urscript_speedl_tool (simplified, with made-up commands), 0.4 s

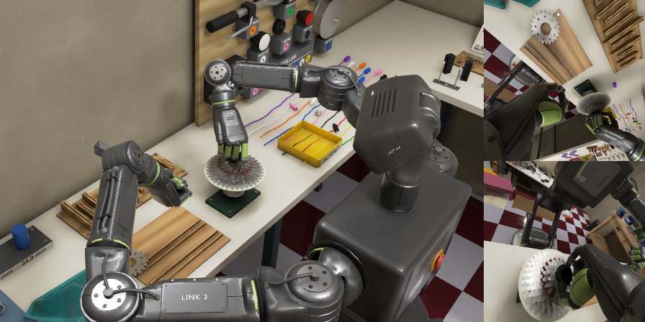R 32 928 1145, -1 100 1, 37 1 -93, 21, tips 17 22 107, 17 72 108, 6 45 63, -10 43 56, -22 42 51. L -77 841 973, 64 20 74, 4 -97 23, 0, tips 33 -78 94, 29 -110 121, 5 -40 64, -10 -38 59, -22 -38 55. Base. Camera 1067, 3 63 77, 100 -5 0

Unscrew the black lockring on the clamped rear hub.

right: speedl(in_tool([-0.002, 0.000, 0.000, -0.01, -0.02, -0.46]), a=5)
right: rq_move(238)
right: set_thumb([0.000, 0.000, 0.000])
right: set_index([0.000, 0.000, 0.000])
right: set_middle([0.000, 0.000, 0.000])
right: set_ring([0.000, 0.000, 0.000])
right: set_little([0.000, 0.000, 0.000])
left: speedl(in_tool([0.000, 0.000, 0.000, 0.00, 0.00, 0.00]), a=5)
left: rq_move(255)
left: set_thumb([0.000, 0.000, 0.000])
left: set_index([0.000, 0.000, 0.000])
left: set_middle([0.000, 0.000, 0.000])
left: set_ring([0.000, 0.000, 0.000])
left: set_little([0.000, 0.000, 0.000])
set_base([0.000, 0.000, 0.000])
